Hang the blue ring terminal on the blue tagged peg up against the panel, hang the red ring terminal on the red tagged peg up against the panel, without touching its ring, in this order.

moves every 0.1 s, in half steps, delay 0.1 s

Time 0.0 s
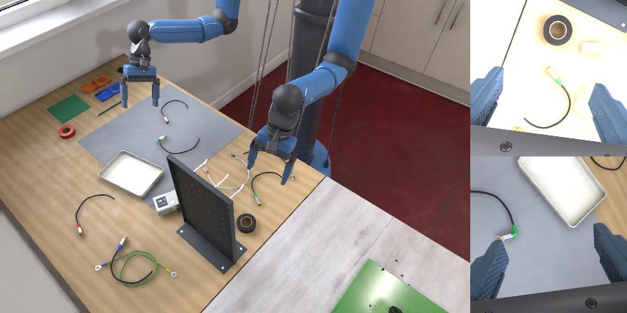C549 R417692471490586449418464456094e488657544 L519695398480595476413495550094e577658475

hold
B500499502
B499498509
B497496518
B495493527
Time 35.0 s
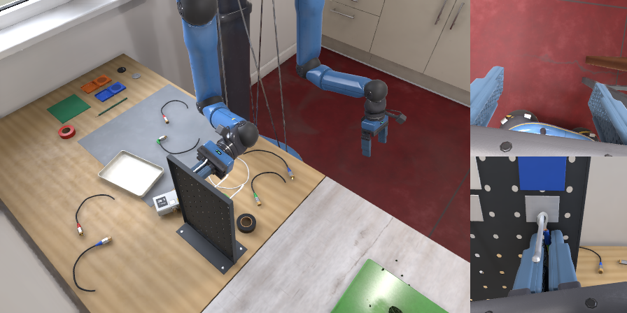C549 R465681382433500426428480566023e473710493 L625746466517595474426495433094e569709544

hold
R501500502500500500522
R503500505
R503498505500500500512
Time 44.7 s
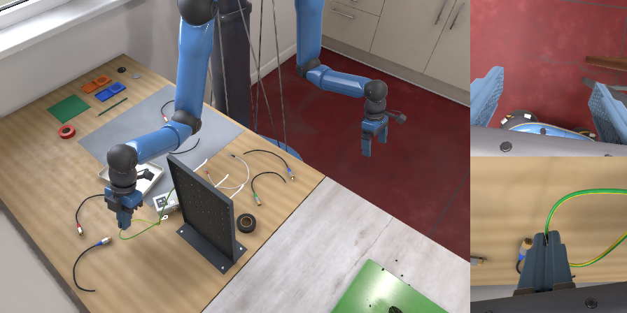C549 R415727374483594472584499446003e456700459 L624746466517595474426495433094e569709544

R507532488508528497500
R502516496507516500500
hold
hold
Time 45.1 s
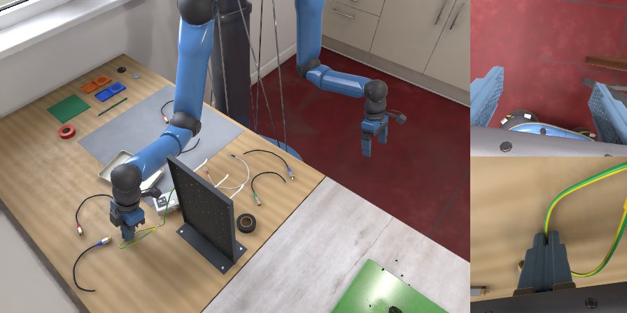C549 R416733372480596480573501432003e456699455 L625746466517595474426495433094e569709544

R501500502
hold
hold
hold
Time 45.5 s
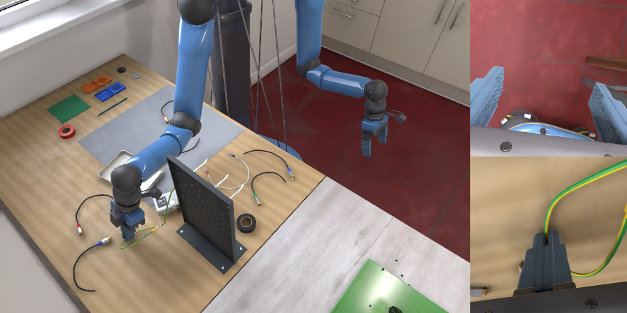C549 R416733372480596480573501432003e456699456 L625746466517595474426495433094e569709544

R503490498494518494500
R505482497487536487500
R508476497481548479500
R512472497476556471500
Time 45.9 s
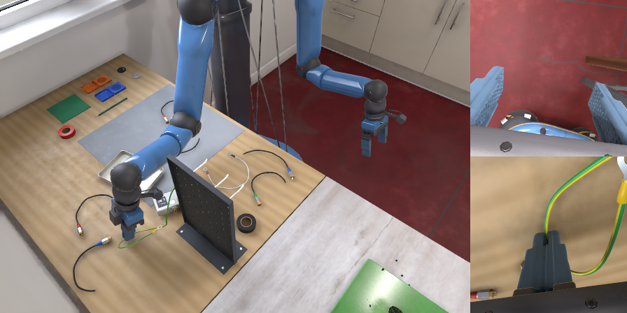C549 R417731372483596477559491420003e455699456 L625746466517595474426495433094e569709544

R514468496471558464500
R512468497471556460500
R513466498472556458500
R516462499474558457500
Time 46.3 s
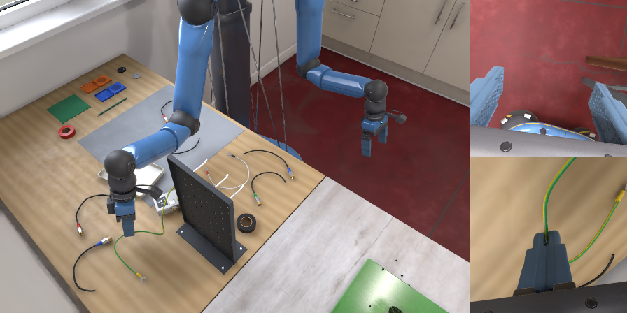C549 R419724371496592462514463408003e454701460 L625746466517595474426495433094e570709544

R522454500479564458500
R526448502486568457500
R532438505487566456500
R538428510487562456500
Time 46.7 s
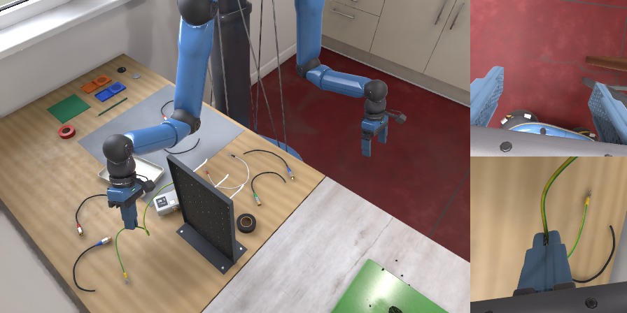C549 R425713371503586449457455422003e455702464 L625746466517595474426495433094e569709544

R543422514488554457500
R543422517488546460500
R541426518487538463500
R538432518488530467500
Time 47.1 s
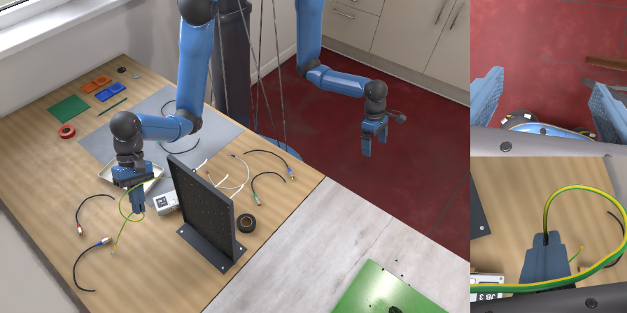C549 R434696375507579439419468450003e457703465 L625746466517595474426495433094e569709544

R534448515494524473500
R528464513498518479500
R514482507499510488500
R504494502499504496500
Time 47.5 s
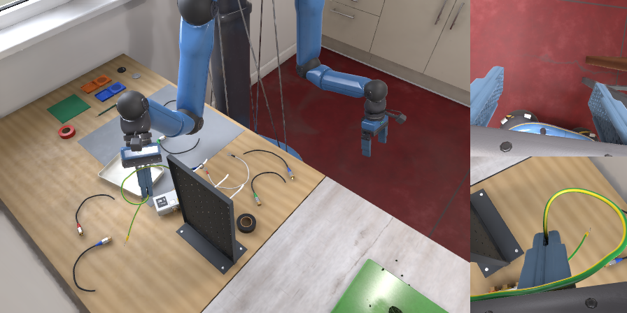C549 R440686378510575434408482466003e457703464 L625746466517595474426495433094e569709544

hold
hold
hold
hold
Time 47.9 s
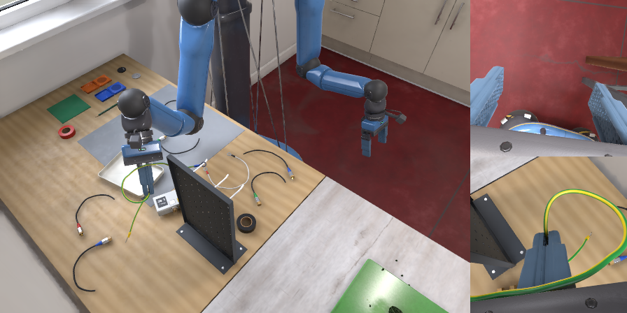C549 R441686378510574434407483467003e457703464 L624746466517595474426495433094e569709544

hold
hold
hold
hold
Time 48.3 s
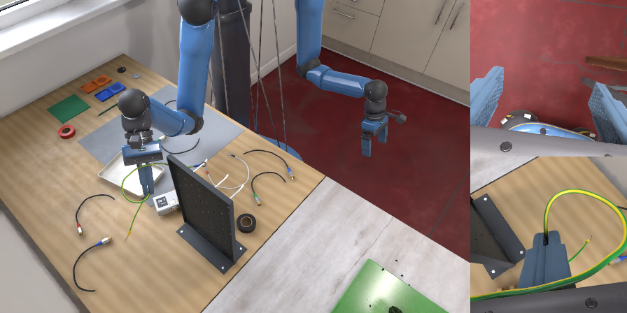C549 R441686378510574434407483467003e457703464 L624746466517595474426495433094e569709544

hold
hold
hold
R485508496502500499500
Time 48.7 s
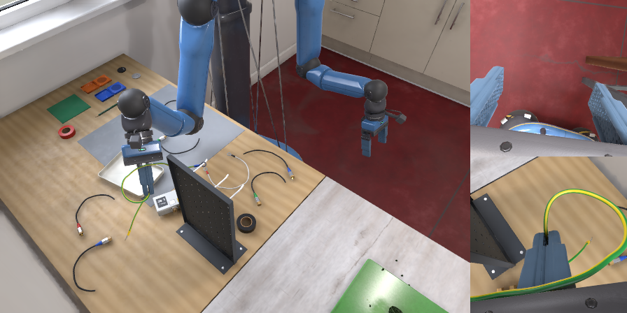C549 R441686378510574434407483467003e457703464 L625746466517595474426495433094e569709544

R466518489502500496500
R448526480504500492500
R436536473506498491500
R438544465513494494500
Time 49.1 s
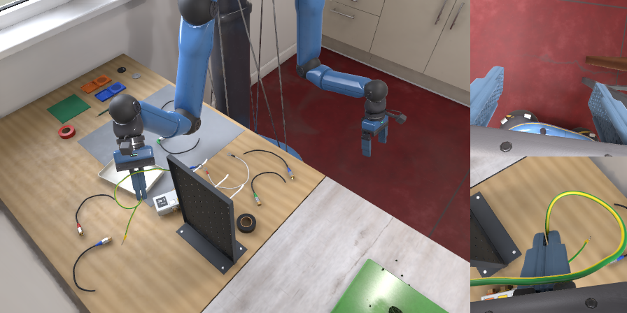C549 R432691375514576436407488466003e452701462 L625746466517595474426495433094e569709544

R446548455515490497500
R461552445517488503500
R474556440519486507500
R491558436516486509500
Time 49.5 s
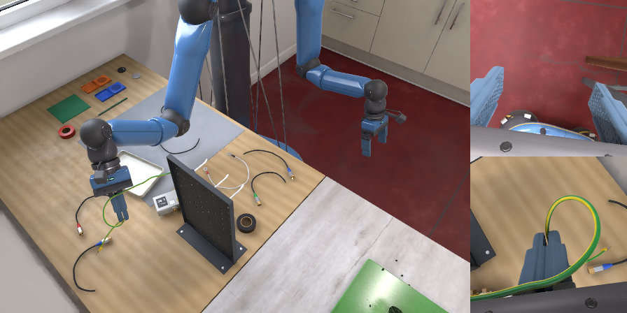C549 R422702364519583447410494457003e446694452 L624746466517595474426495433094e569709544

R505560436514488510500
R519562442513492508500
R532562447513496506500
R545564456516502502500
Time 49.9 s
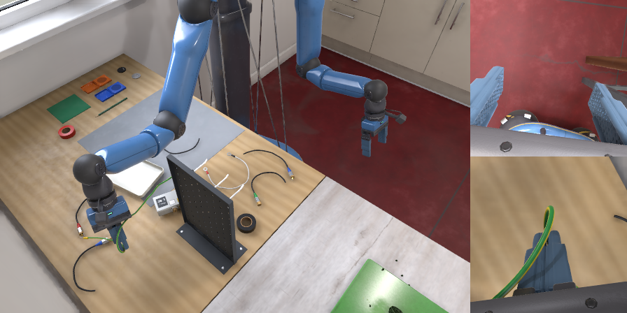C549 R424716351519589459414495449003e446688442 L624746466517595474426495433094e569709544

R554562462514506500500
R555556468514510500500
R551548476513510498500
R541536482509508499500
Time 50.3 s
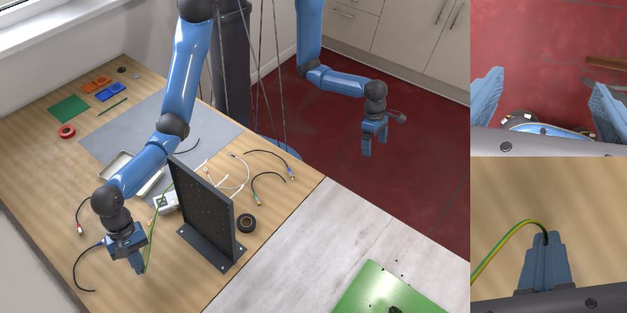C549 R435729343517593469412501453003e451684435 L625746466517595474426495433094e569709544

R528524488507506500500
R516512494
hold
R502504499
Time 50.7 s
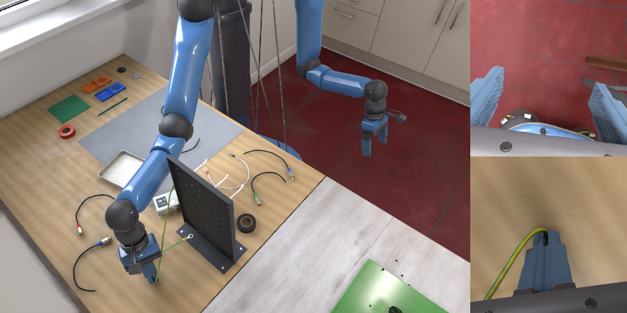C549 R440733341517595472410503456003e453682433 L625746466517595474426495433094e569709544

hold
hold
hold
hold
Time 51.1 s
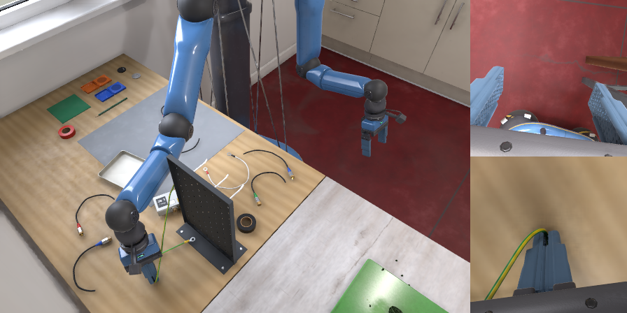C549 R440733341517595472410503456003e453682433 L624746466517595474426495433094e569709544

hold
hold
R502502506499492503500
R500500514496482505500
